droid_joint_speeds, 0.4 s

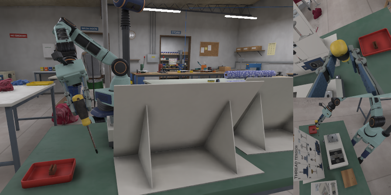R joints 122 53 78 117 -50 16 9, 416 -426 178, 74 -16 -65, -42 -87 -27, 32. Torso joints 359. Base. Camera 960 -654 318, -71 68 -20, 69 72 0

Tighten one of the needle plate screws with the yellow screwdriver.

[-0.30, -0.59, -0.54, 0.36, -0.31, -0.82, -0.06, 0.99, 0.000, 0.000, 0.000, 0.000]
